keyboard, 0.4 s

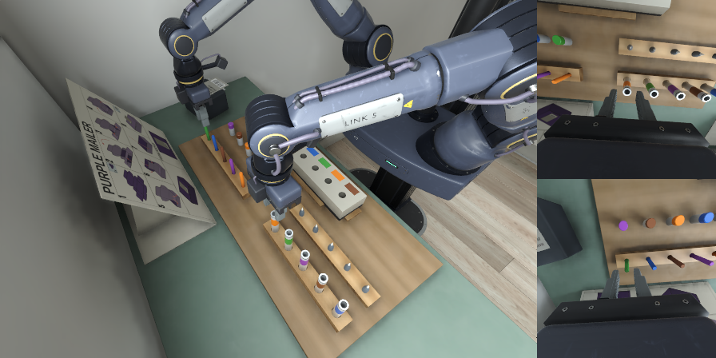R -208 492 586, 0 100 -1, 55 0 -84, 26. L -7 473 277, 0 100 0, 55 0 -84, 34. Camera 611, -3 80 60, 100 4 0

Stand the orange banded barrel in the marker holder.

L> f11 s1
